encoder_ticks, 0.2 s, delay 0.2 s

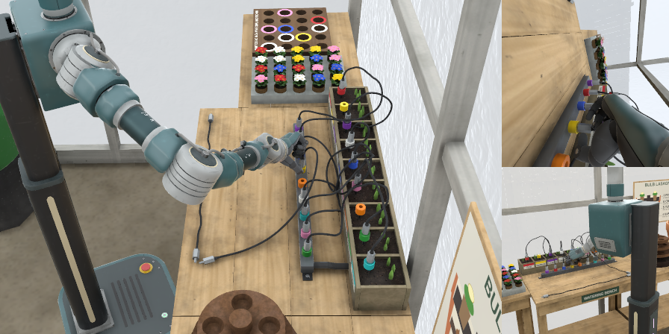R joints 52 65 -87 100 18 -11 3, 567 -232 58, 62 -18 -76, 37 93 8, 15, tips 17 26 106, 17 68 108, 7 43 74, -10 40 68, -22 40 58. Torso joints 763. Base. Camera -40 -1353 1192, 28 69 -67, 92 -40 -3
2639,2782,1063,3181,2254,1921,2086,15,17,26,106,17,68,108,7,43,74,-10,40,68,-22,40,58,763,0,0,2048

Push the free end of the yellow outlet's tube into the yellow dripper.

2627,2835,1087,3287,2243,1867,2100,14,18,26,106,17,68,107,7,43,74,-10,40,68,-21,39,59,763,0,0,2048
